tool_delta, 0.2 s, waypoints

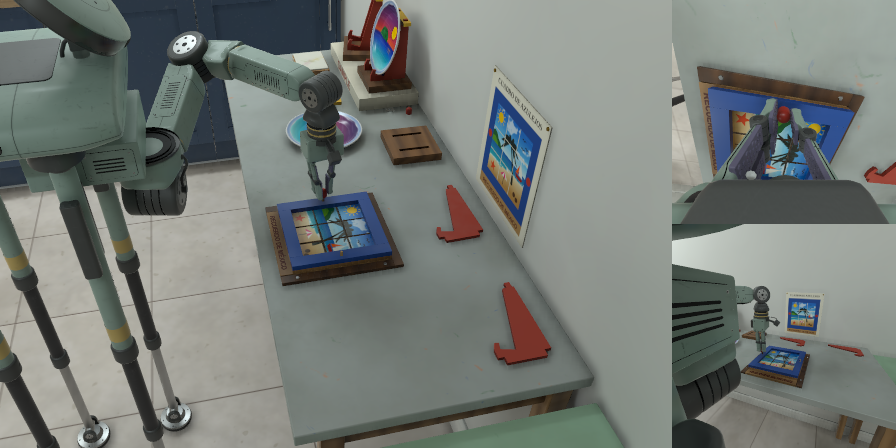R -33 890 1188, 0 100 0, 92 0 38, 16. Base. Camera 959, 0 64 77, 100 0 0

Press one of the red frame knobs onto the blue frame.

R500500504500500500484 B500500500
